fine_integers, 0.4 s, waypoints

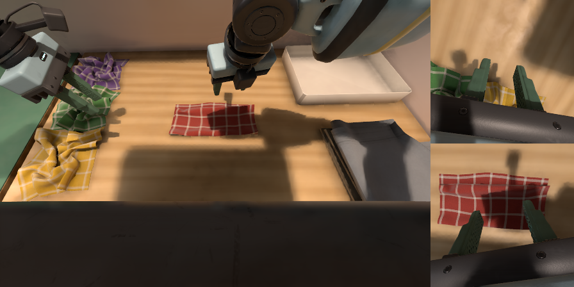R 504 -36 938, 34 9 -94, 26 -97 0, 55. L 455 274 939, 5 -29 -96, -98 -19 1, 33. Base. Head 0 62. Camera 201 -1 1218, 47 0 -88, 0 -100 0
50362,-3588,93760,-30189,-3903,-5419,5526,45511,27361,93915,22601,-18568,3331,3271,0,0,0,-6,10805

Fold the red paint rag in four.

50411,-5932,93659,-29424,-6591,-5286,5226,46744,24530,93771,22315,-18852,3305,3271,1,-5,1,-5,10805
